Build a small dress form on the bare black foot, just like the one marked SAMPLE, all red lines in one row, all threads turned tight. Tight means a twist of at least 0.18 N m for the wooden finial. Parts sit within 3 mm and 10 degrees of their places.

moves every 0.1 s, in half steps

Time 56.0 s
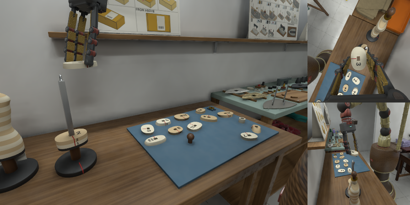C519 R451505354484596478421501561054e555408325

R423498476499546504500
R450510484500532502500
R473514492500520502500
R490510498500510502500
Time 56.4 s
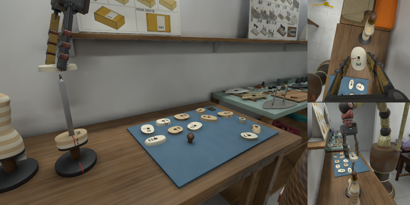C519 R441508351479596481435500576054e549411323

hold
hold
hold
R504504499
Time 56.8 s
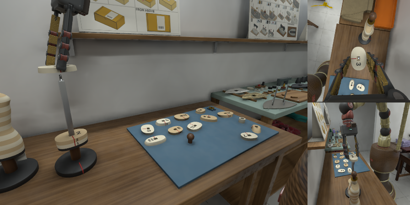C519 R441508351479596482435500576054e549411323

R506512501
R506518501
R504518501
R502520499
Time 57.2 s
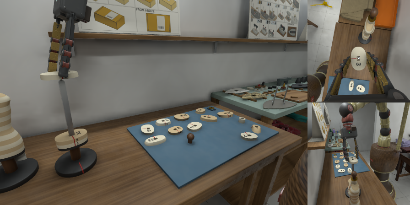C519 R441513351479596481435500576054e548412324

R502520499
R504530499
R504540499
R502562500
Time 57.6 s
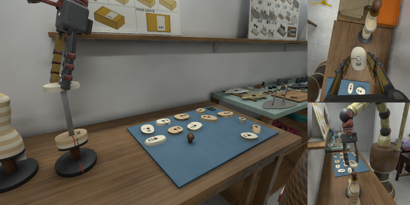C519 R441521351479596482435500576054e547414324

R502578499
R502588500
R502588500
R502582499
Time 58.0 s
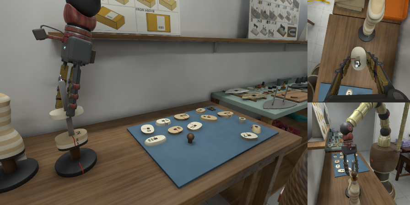C519 R441541351479596481435501576054e541421327

R504576499
R502558499
R502544499500500502513
R502524499
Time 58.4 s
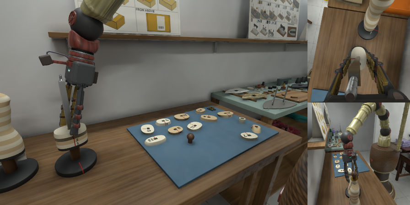C519 R441553351479596481435501576054e537427328

R502514499
hold
hold
hold
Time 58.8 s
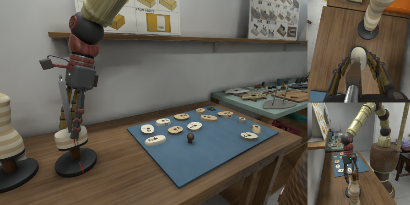C519 R441555351478596481435500576066e537429329

R504496501
hold
hold
hold
R502474499
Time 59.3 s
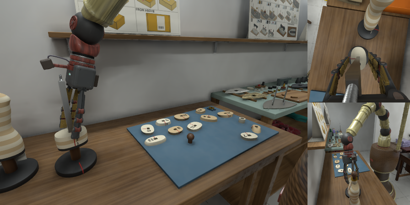C519 R441555351478596481435500576067e537429329

R502448499
R502410499
R505386497
R504368499
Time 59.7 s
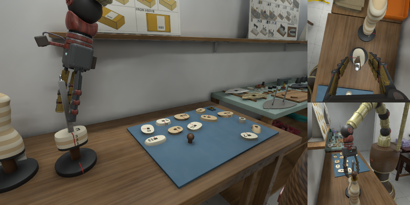C519 R441538351478596481435500576067e542421326

R504368499
R502380500
R504400501499498498500
R519430506498490500500
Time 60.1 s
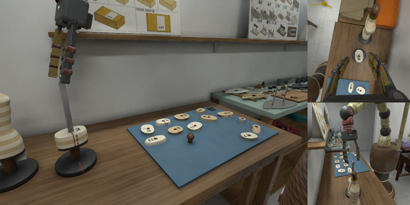C519 R441514351478596481435500576067e548412324

R541460518500482500500
R573494531500468500500
R595516543500456500500
R609534550500448498500
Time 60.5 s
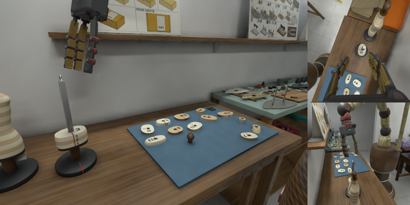C519 R455511357482596477420500560067e555409326

R613538553500446498500
R614540555500446498500
R614542557500446498500
R611544561502446499500
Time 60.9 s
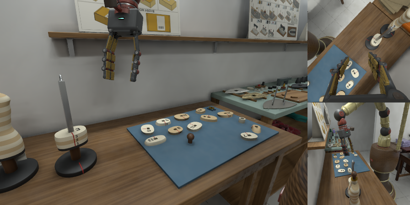C519 R479520369493596472403500523067e562408332

R611546561502448499500
R609546562502448499500
R611548563501448496500
R608548564503446497500
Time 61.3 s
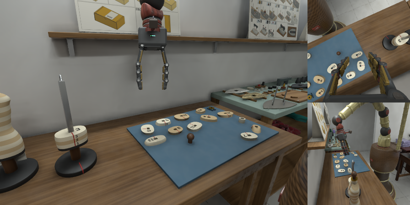C519 R502530382504596471401499485067e566410339

R606550566502446499500
R605550568502448499500
R605550570502448499500
R603552571502448499500
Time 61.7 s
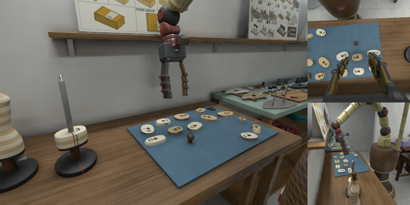C519 R524541396514596475415499448067e570413347

R601554571502448499500
R600554573502448499500
R600554573504448499500
R598554574504448499500
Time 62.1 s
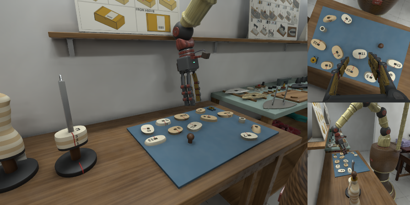C519 R546553411522596482440498420067e574418356

R592554571504450499500
R580550564504456499500
R566544552502464499500
R545534535502476499500
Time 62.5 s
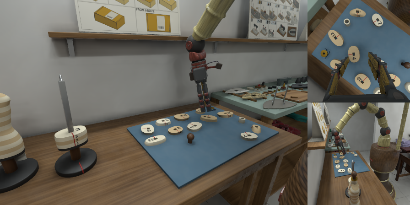C519 R563565424526596490469498405067e579424364

R526524522504486499500
R512512509504492499500
hold
hold
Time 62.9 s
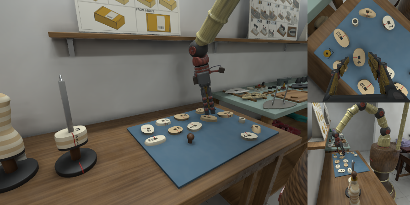C519 R567568427527596493476500403067e580426365

hold
hold
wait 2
R499498498
hold
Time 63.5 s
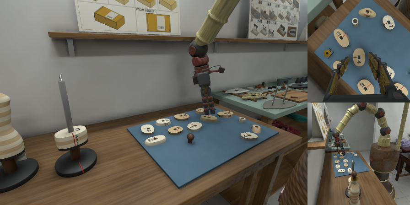C519 R566568427527596493476500403067e580426365

hold
hold
R502512499
R503526497500502500500
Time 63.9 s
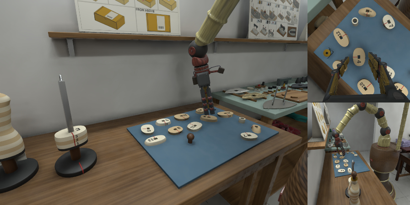C519 R566569427527596493476500403067e579426366

R501532496
R500528498500500500482
R502522499
R502514499
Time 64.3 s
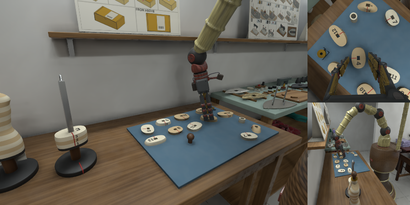C519 R566576426528596492475500403067e578430369

hold
R500500498
hold
hold
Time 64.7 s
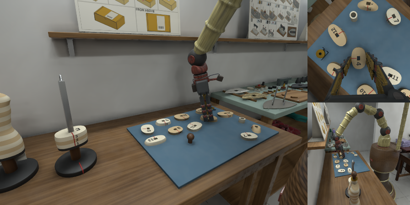C519 R566577426528596493475500403051e578431369

R499476498500502500500
R492454492500504500500
R469436474500516500500
R444432450500530500500
